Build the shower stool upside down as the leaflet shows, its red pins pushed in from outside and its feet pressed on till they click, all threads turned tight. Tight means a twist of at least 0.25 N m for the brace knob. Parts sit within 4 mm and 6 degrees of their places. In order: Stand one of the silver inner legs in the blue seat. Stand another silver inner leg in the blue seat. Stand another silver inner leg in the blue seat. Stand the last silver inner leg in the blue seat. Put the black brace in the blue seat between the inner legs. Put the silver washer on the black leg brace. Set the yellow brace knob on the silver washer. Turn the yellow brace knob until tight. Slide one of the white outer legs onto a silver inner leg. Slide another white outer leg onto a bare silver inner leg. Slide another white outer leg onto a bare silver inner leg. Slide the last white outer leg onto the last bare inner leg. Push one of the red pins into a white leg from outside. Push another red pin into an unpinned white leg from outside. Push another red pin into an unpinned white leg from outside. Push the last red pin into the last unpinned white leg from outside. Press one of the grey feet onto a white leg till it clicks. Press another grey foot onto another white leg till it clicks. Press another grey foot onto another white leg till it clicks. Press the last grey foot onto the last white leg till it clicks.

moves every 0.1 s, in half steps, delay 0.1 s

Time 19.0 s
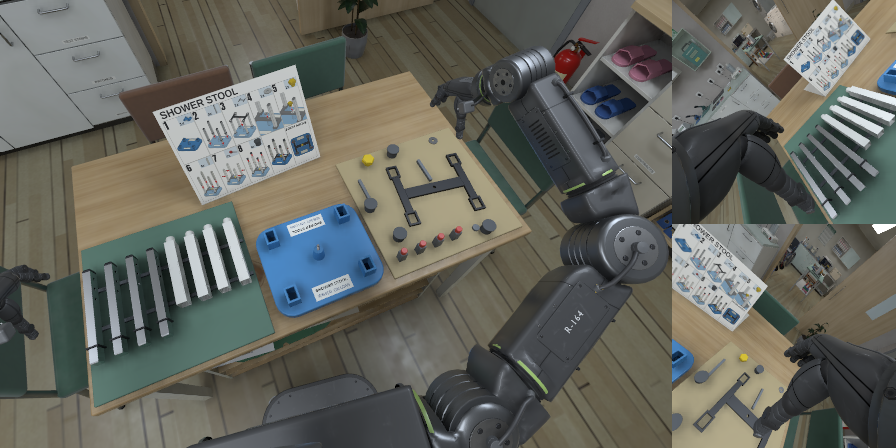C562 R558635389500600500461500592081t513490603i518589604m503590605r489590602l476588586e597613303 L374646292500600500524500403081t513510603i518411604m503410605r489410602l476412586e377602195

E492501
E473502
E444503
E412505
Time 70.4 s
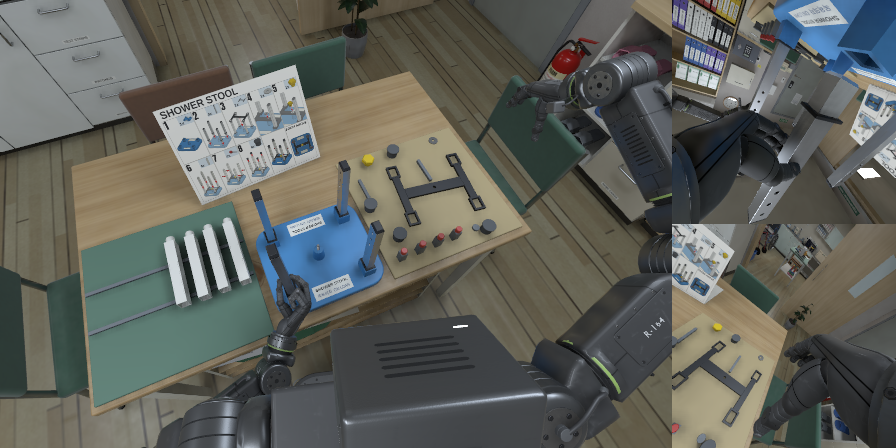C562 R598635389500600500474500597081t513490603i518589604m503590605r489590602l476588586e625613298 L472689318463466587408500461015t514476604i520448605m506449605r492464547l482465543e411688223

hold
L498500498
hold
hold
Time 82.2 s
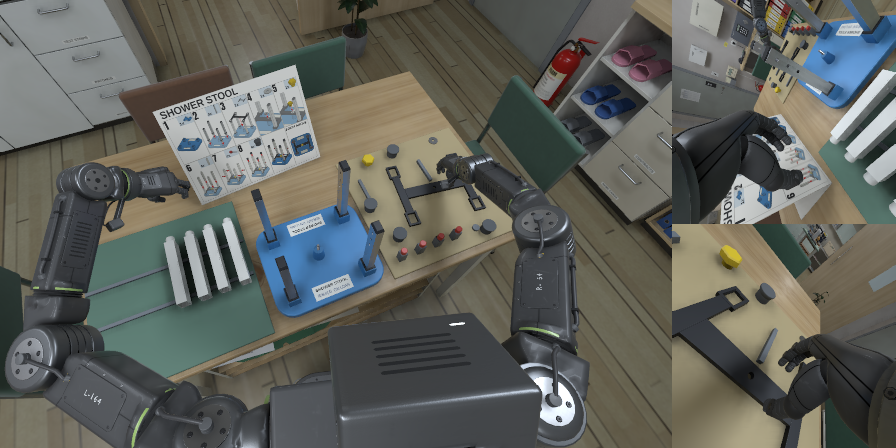C562 R586722413513599504474500597046t512510604i520569606m505569605r491534556l482533550e596644323 L403675364486594532408499462035t513484605i520437606m505437606r492466556l482467550e390646271

hold
R500518498
R502536498
R502550496
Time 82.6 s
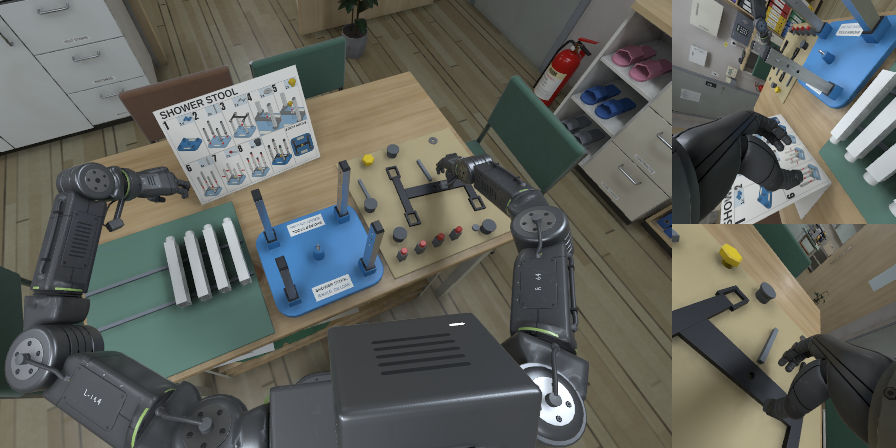C562 R586723413513599504474500597046t512510604i520569606m505569605r491534556l482533550e596645323 L403674364486594532408499462035t513484605i520437606m505437606r492466556l482467550e390645271

R502548496t500503501i500498500m500497500
R500534496t500506501i500495500m500495500
R500520496500500500500t500505500m500495500
Rt500505500i500495500m500495500
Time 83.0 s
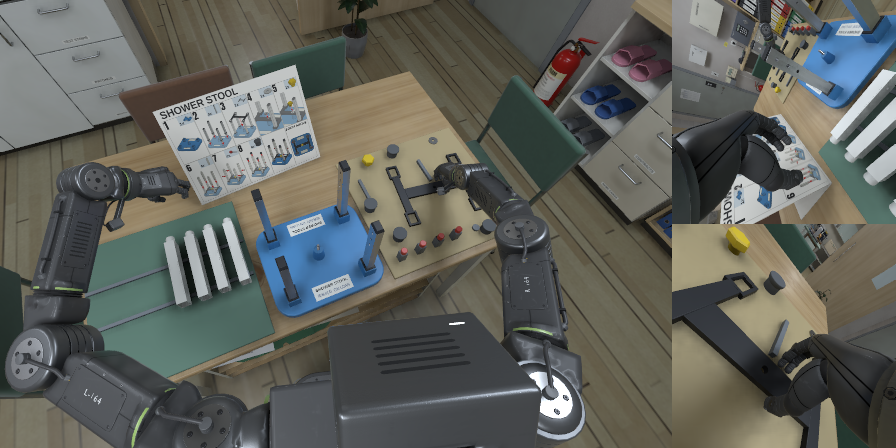C562 R586731413513599504474500597038t512514605i519565606m505564605r491534556l482533550e590654323 L403675364486594532408499462035t513484605i520437606m505437606r492466556l482467550e390645271

Rt500505500i500494500m500495500
Ri501494500m500495500
Rt500499500i500493500m500500499
Ri500492499m500501499
Rt501513497i499492498m500494498r500500499
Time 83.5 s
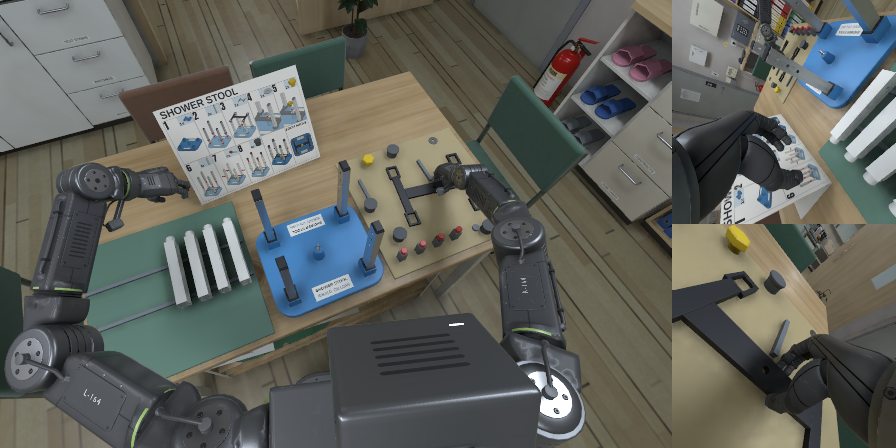C562 R586731413512599504474499597034t512515605i520561606m505562605r491534556l482533550e590655323 L403675364486594532408499462035t513484605i520437606m505437606r492466556l482467550e390646271

Rt502526493i499487497m500488497r500500497l500500498
R501496494t503534488i498483495m499484495l501500498
R501470494
R500436496r500500498l501501498
R499396494r500500498
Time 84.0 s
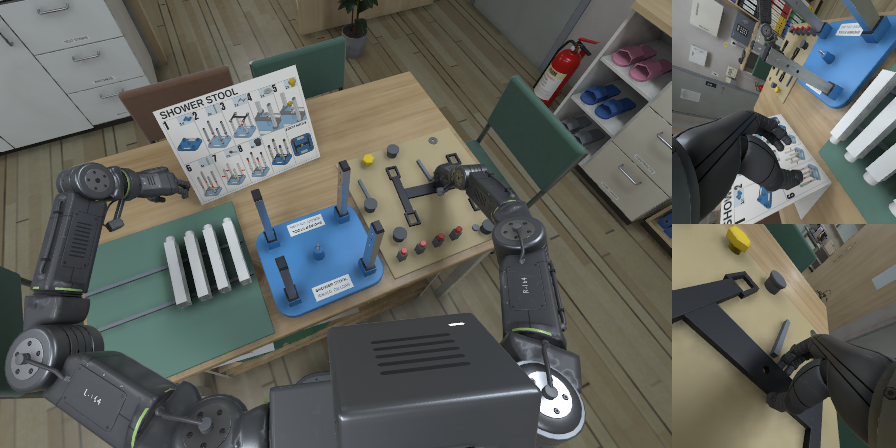C562 R586729413513599504474500597030t512518604i520561606m505561605r491534553l482533548e593650323 L403675364486594532408499462035t513484605i520437606m505437606r492466556l482467550e390646271

R495372491500500502500r500500498l500500498
R489358487498500504500
R484356484495500506500i499482495r500500498l500500498
R474358479495498508500
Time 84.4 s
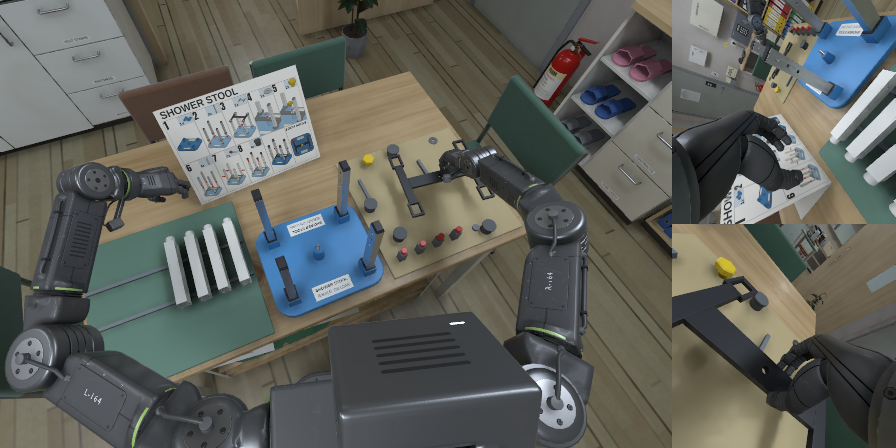C562 R586712413512599504474500597030t512518605i519561606m504561605r492534551l482534546e600637322 L403674364486594532408499462035t513484605i520437606m505437606r492466556l482467550e390645271

R466362474495498510500
R453366467497498510500r500501498l500501498
R442372460497500510500
R431382453
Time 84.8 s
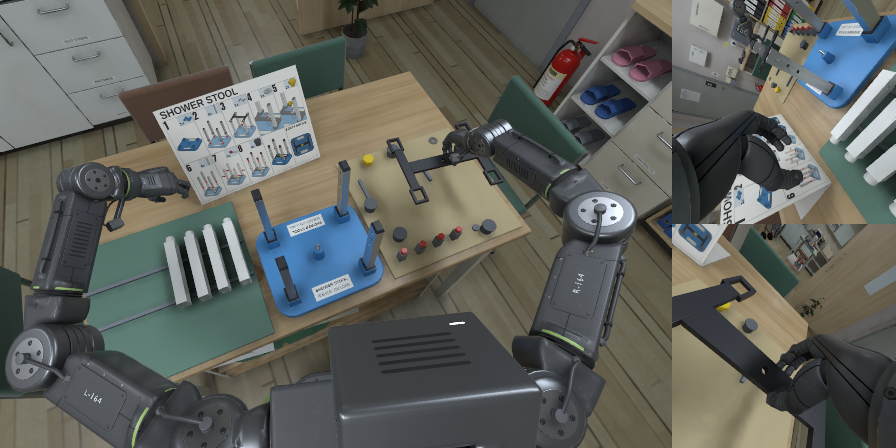C562 R579686408507600502473500596030t512518605i520560606m505561605r492534548l482535544e608621316 L403675364486594532408499462035t513484605i520437606m505437606r492466556l482467550e390646271

R421392446499500506500
R410404440500498504500r500501499
R402416434502498502500
R395428431502498500500e483446492
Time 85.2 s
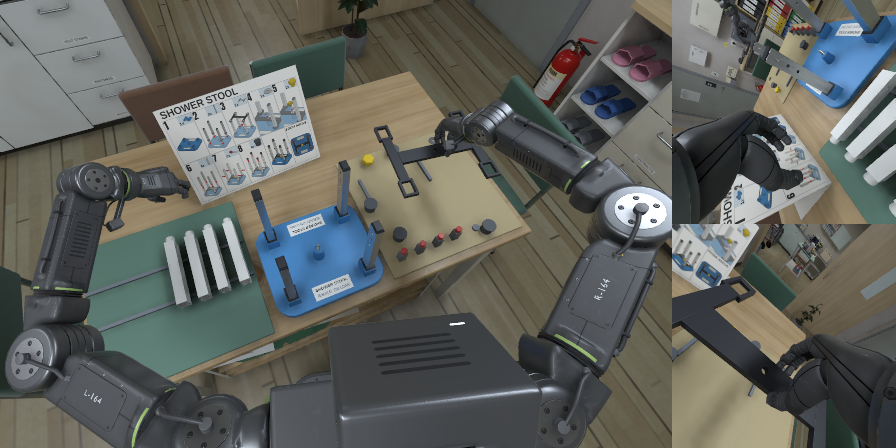C562 R565668399505600502473500596030t512518605i520560606m505561605r492535547l482535543e609611312 L403675364486594532408499462035t513484605i520437606m505437606r492466556l482467550e390646271

R391438428502498500500e474446495
R387448426502496498500e466448500
R385456424502496496500e459452504
R383464422502496496500e451456509
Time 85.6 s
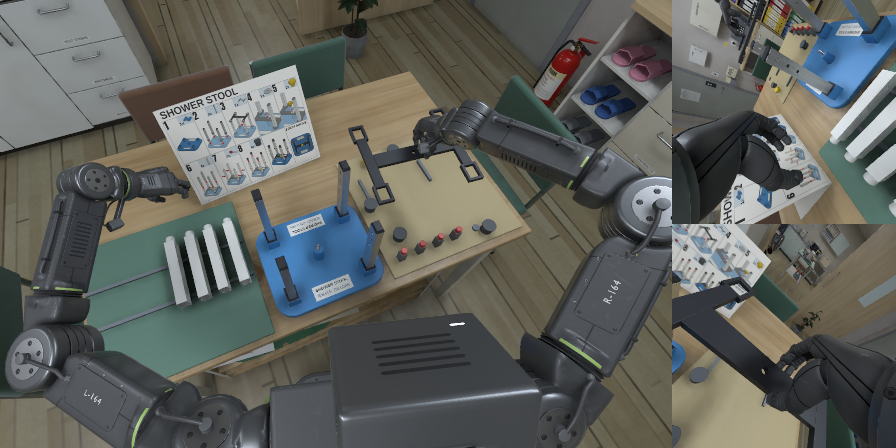C562 R547659387506600504472498596030t512518605i520560606m505561605r492536547l482535543e605602312 L403675364486594532408499462035t513484605i520437606m505437606r492466556l482467550e390645271

R381470421502496496500e440458512
R382478419500494496500e432460515
R381484421500494496500e424462514
R384490420500492496500e418468516
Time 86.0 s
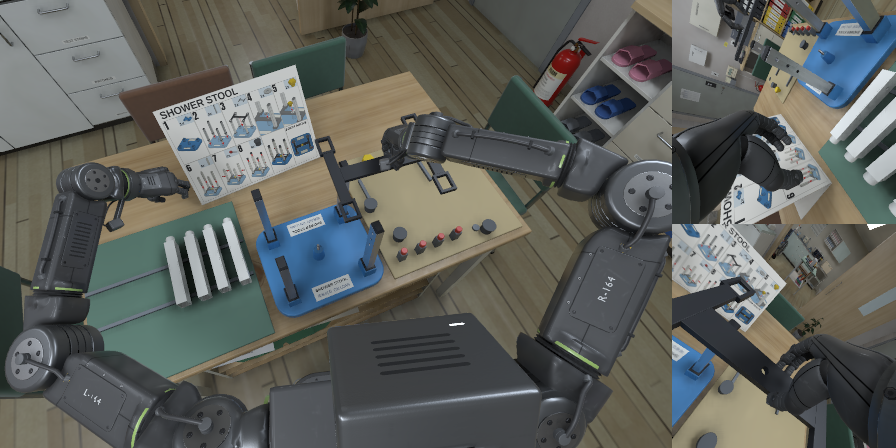C562 R529654376508600506470497595030t512518605i520560606m505561605r492536547l482535543e597596313 L403675364486594532408499462035t513484605i520437606m505437606r492466556l482467550e390646271

R386496420500492496500e412472515
R389500422498492498500e410478515
R395508427498492498500e410484513
R412512439498494498500e421494510
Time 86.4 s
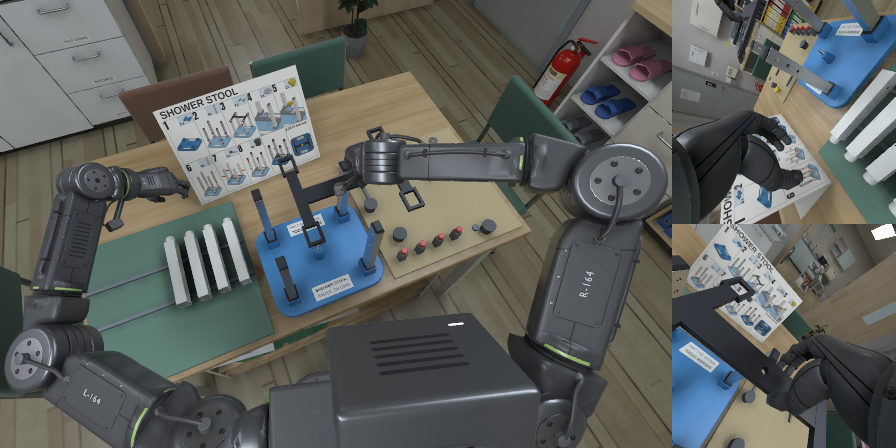C562 R506654361511599506465498594030t512518605i520560606m505561605r492536547l482535543e579590316 L403675364486594532408499462035t513484605i520437606m505437606r492466556l482467550e390645271

R431514453498494498500e435500509
R455514467498496500500e457504508
R474514479498496502500e473506507
R489510487
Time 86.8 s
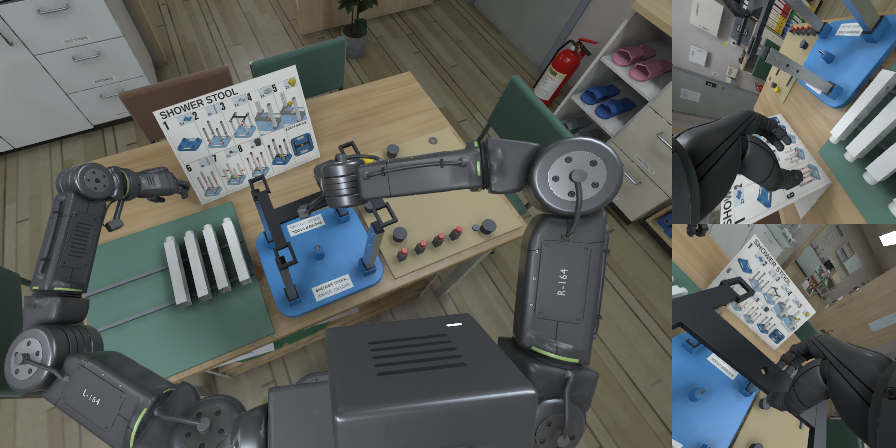C562 R495656354513599506463499593030t512518605i520560606m505561605r492536547l482535543e571589317 L403675364486594532408499462035t513484605i520437606m505437606r492466556l482467550e390645271

hold
R500500496
hold
hold
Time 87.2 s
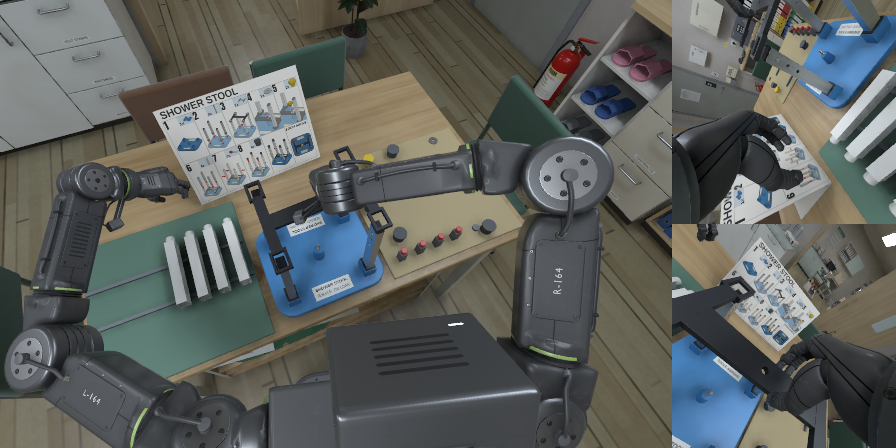C562 R493658352512599505462500592030t512518605i520560606m505561605r492536547l482535543e569590317 L403675364486594532408499462035t513484605i520437606m505437606r492466556l482467550e390645271

Rt504531488m500484494r500501500
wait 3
R504498498
hold
hold
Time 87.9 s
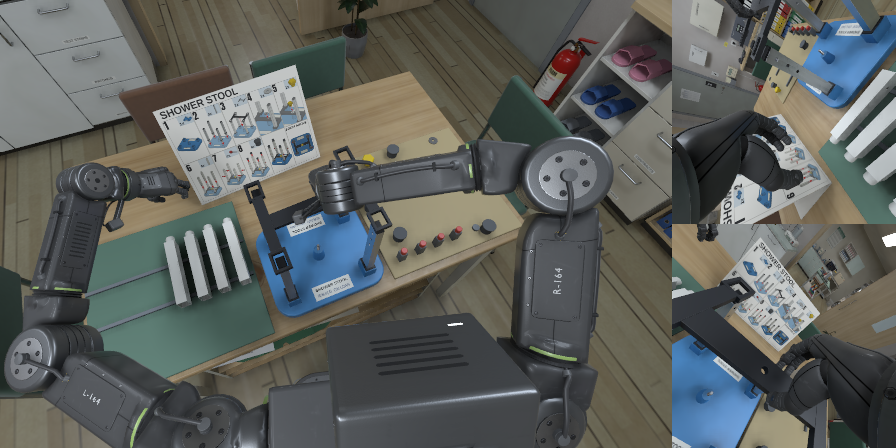C562 R493658353512599505461500592030t513518604i521560606m505561605r492536547l482535543e569590317 L403675364486594532408499462035t513484605i520437606m505437606r492466556l482467550e390645271

hold
R504506498497500506500
R506514499497502510500
R506524501495502512500
R506532501497502512500
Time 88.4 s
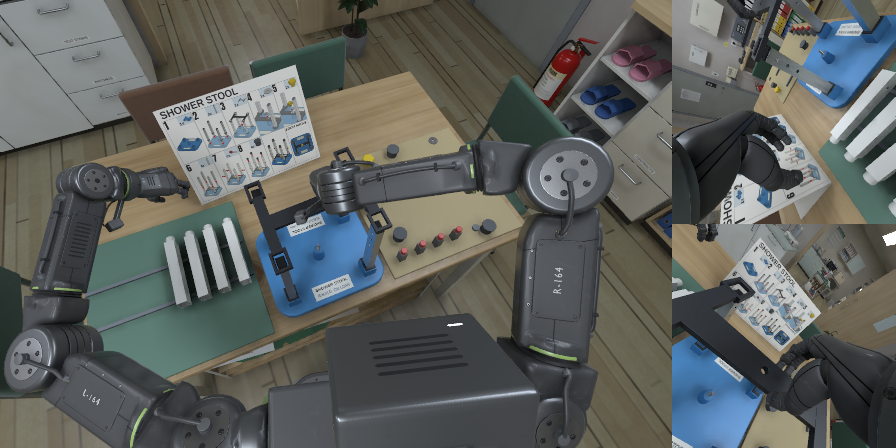C562 R493660353509600504462500592030t513518604i521560606m505561605r492536547l482535543e571592318 L403675364486594532408499462035t513484605i520437606m505437606r492466556l482467550e391645271

R504544500
R502554498
R502572496500500500500e482532518
R502586496500500498500e477544524
